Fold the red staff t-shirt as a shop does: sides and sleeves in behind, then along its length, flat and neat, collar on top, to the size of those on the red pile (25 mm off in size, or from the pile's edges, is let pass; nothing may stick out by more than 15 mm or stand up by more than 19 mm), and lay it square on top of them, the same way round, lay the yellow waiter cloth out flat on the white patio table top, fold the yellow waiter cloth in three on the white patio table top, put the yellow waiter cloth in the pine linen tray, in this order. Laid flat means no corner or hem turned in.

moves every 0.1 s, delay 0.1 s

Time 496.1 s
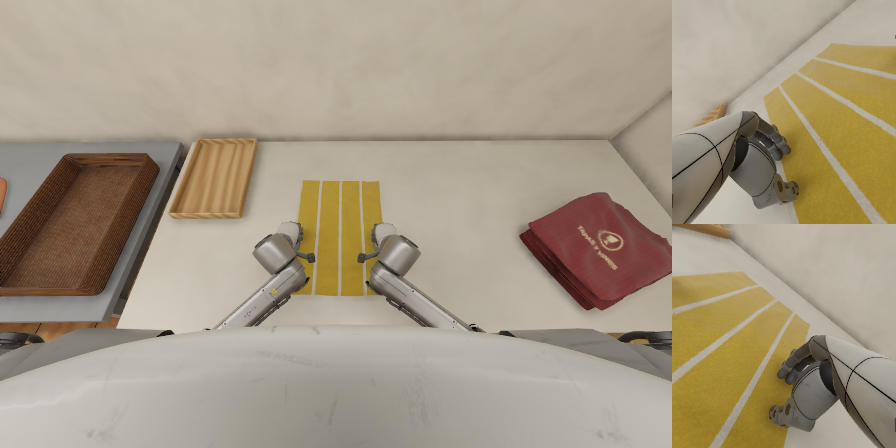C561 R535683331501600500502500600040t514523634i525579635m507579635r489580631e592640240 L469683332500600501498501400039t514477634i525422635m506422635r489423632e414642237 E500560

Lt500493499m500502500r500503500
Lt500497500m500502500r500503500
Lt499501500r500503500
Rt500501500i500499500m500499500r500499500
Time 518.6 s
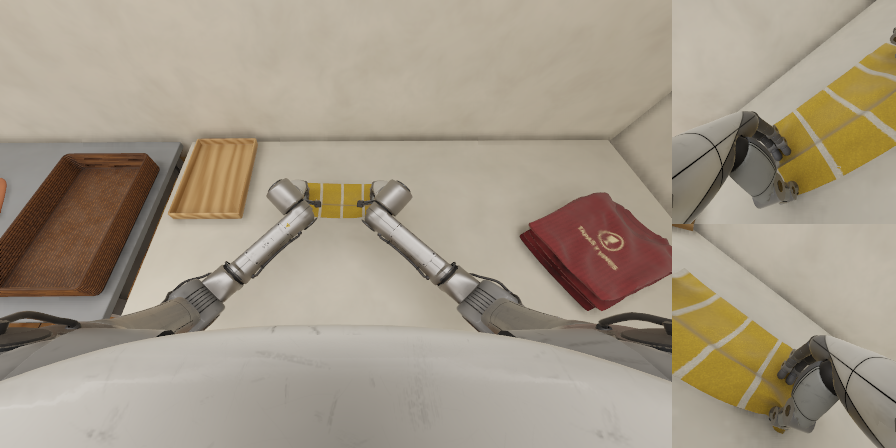C561 R536683372500600501503499600039t514522634i525577635m506577635r489574632e583637271 L472683373500600501497501400036t514476634i525424635m507424634r489428632e422638273 E500560

R500503502t501504500i500495500m500496501r500494500 L500502501t501497500i500505500m500503501r500506500
R500503502t501505500i500495500m500496501r500494500 L499502502t501497500i500505500m500504500r500506500
R500503501i500495500m500496500r500494500 L499502502t501496500i500505500m500504500r500506500
R500502501t501505500i500494500m500495500r500494500 L500502502i500505500m500504500r500506500
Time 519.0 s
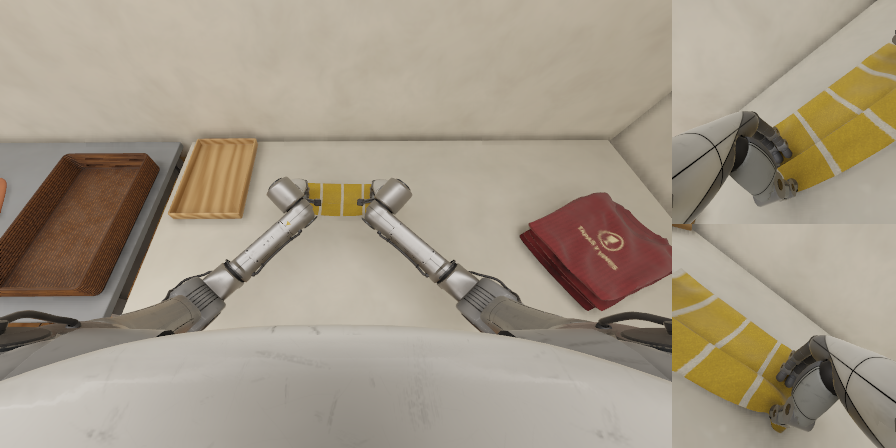C561 R536683373500600501503499600033t514523634i525572636m506572635r489566632e583636273 L472683374500600501497501400028t515473634i525429635m507428635r489435632e423637274 E500560

R500502502t500501500i500494500m500495500r500494500 L500502502t501496501i500505500m500504501r500506500
R500502502i500494500m500495500r500494500 L499503502t501496501i500505500m500504501r500506499
R500502502i500493499m500495500r500494500 L499503501t501494500i500506500m500504500r500506499
R499503502i500493499m500496500r500494500 L499503501t501497499i500506500m500505500r500506500
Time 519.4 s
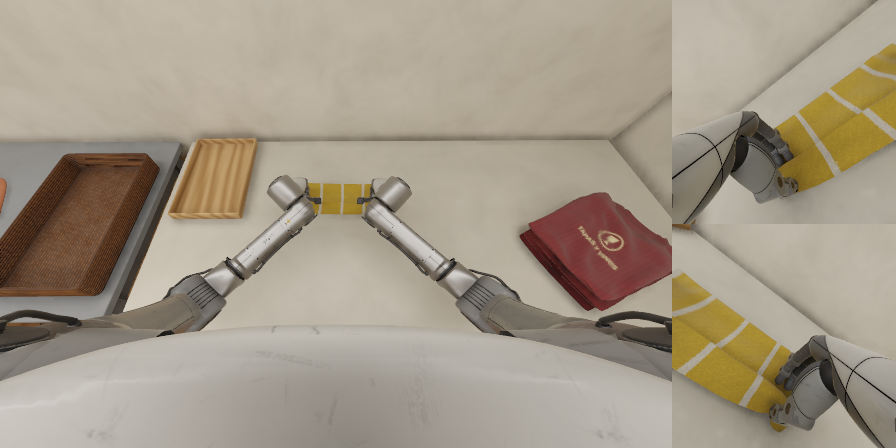C561 R536683374500600501503499600026t514523634i525566636m506566635r489559632e583636274 L472682375500600501497501400023t515473635i525435636m507433635r489443631e423637275 E500560

R499503502i500494500m500495501r500494500 L499502502i500506500m500505500
R500502501i500495500m500496500r500494499 L499502503i500506499m500505500r500504500
R500502501i500495500m500496500 Li500506500m500505500
Ri500494500m500495500 Li500506500m500504500
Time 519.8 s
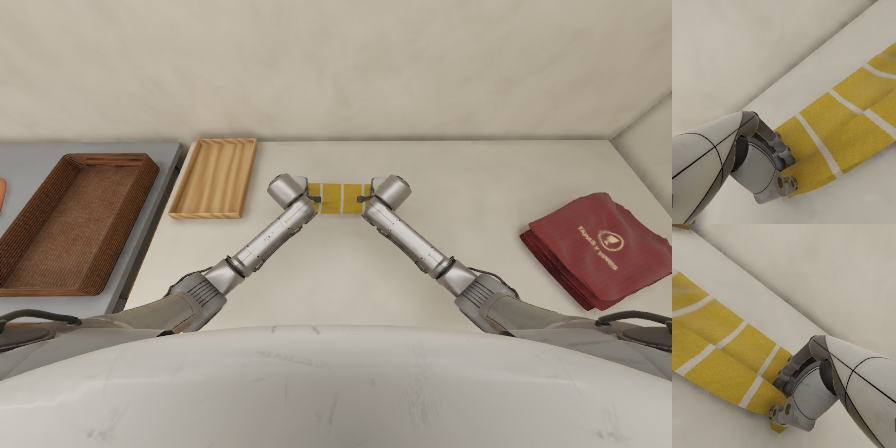C561 R536683375500600501503499600021t514523634i525559636m506560635r489552631e582636275 L472683376500600500497500400015t515472634i525442636m507440635r489448631e423637276 E500560

Ri500494500 L500502499i499506499m500504500
R500503498i500494499m500495500 Li499506498m500505500
Ri500495499m500495500
R500502498m500496500 Lm500505500
